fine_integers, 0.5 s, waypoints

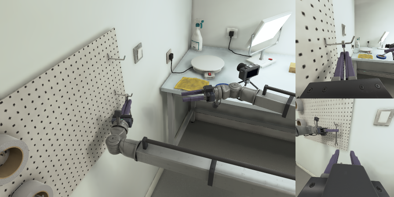R 810 -114 1097, 84 53 -7, 53 -85 0, 36. L 1000 84 1137, 37 -92 9, -93 -37 4, 4. Camera 438 744 1765, 46 -67 -58, -85 -52 -7
81002,-11359,109690,-19807,-5710,-18412,3599,99989,8365,113650,14119,-9161,15160,354

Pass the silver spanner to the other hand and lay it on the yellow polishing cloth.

80983,-11348,109700,-19797,-5710,-18421,3599,97807,7971,114108,14028,-7679,12754,0
